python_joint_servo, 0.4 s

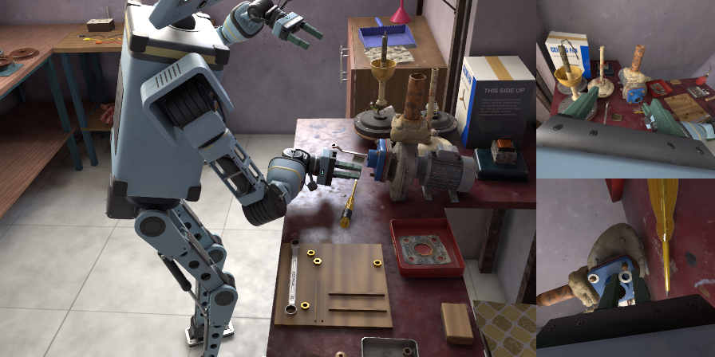R joints 43 15 -67 88 -52 -85 8, 534 -131 839, 91 -39 -16, -11 13 -98, 22. L joints 65 55 -28 130 -110 57 14, 491 167 1180, 64 -67 -39, -72 -69 0, 90. Torso joints 473. Base. Camera -49 -1456 1773, 18 82 -55, 97 -25 -6
right.servo_j([0.752, 0.267, -1.173, 1.543, -0.908, -1.475, 0.139])
right.gripper.move(0.022)
left.servo_j([1.133, 0.957, -0.493, 2.261, -1.913, 1.002, 0.249])
left.gripper.move(0.090)
torso.move(0.473)
base.move(0.000, 0.000, 0.000)

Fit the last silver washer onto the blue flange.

right.servo_j([0.779, 0.270, -1.151, 1.486, -0.887, -1.421, 0.158])
right.gripper.move(0.018)
